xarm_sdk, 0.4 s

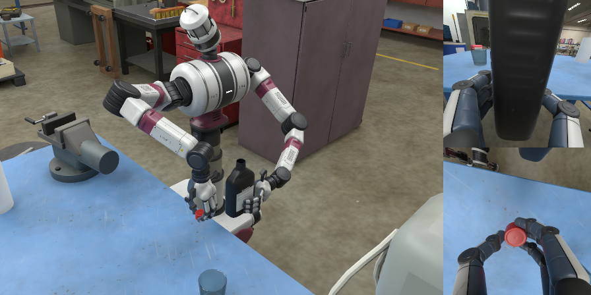R 478 -422 1018, 0 0 -100, 97 26 0, 32, tips 0 -28 144, 23 5 147, 0 22 146, -23 7 146. L 480 -233 973, 0 -100 0, -100 0 0, 50, tips 0 34 145, 23 -34 146, 0 -34 146, -23 -34 146. Camera 1287 -1098 1902, -63 59 -51, 68 73 1
right.set_servo_cartesian([477.5, -422.0, 1018.4, 179.9, 0.0, 105.1])
right.set_gripper_position(218)
right.move_thumb(0.0, -28.0, 144.1)
right.move_index(23.0, 5.3, 146.5)
right.move_middle(0.0, 22.1, 145.9)
right.move_ring(-23.0, 7.2, 146.2)
left.set_servo_cartesian([479.9, -232.7, 973.2, -87.8, -89.9, 177.9])
left.set_gripper_position(338)
left.move_thumb(0.0, 34.2, 144.5)
left.move_index(23.0, -33.7, 146.4)
left.move_middle(0.0, -33.6, 146.4)
left.move_ring(-23.0, -33.5, 146.4)

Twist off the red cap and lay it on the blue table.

right.set_servo_cartesian([477.4, -432.4, 936.8, 179.7, 0.0, 90.5])
right.set_gripper_position(118)
right.move_thumb(0.0, 3.9, 130.2)
right.move_index(23.0, -3.7, 142.5)
right.move_middle(0.0, 1.1, 136.9)
right.move_ring(-23.0, -13.6, 134.6)
left.set_servo_cartesian([479.8, -232.4, 974.6, -61.6, -89.9, 151.6])
left.set_gripper_position(238)
left.move_thumb(0.0, -0.2, 131.7)
left.move_index(23.0, -13.2, 141.6)
left.move_middle(0.0, -13.1, 141.6)
left.move_ring(-23.0, -12.9, 141.6)
